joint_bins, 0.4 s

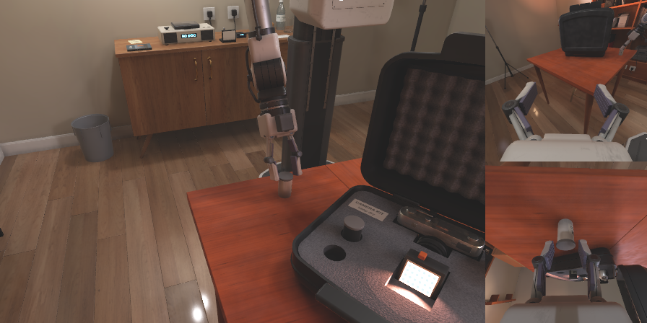R joints 115 36 99 -14 11 -24, 578 -451 62, 46 2 -89, -5 100 0, 44. L joints 114 63 115 79 -62 -16, 473 338 185, 71 -70 -7, -71 -70 -12, 96. Torso joints 679. Camera 1151 -743 480, -81 27 -52, 32 95 -1

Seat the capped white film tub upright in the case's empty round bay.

124 130 138 125 161 140 116 128 128 128 128 128 128 255 128
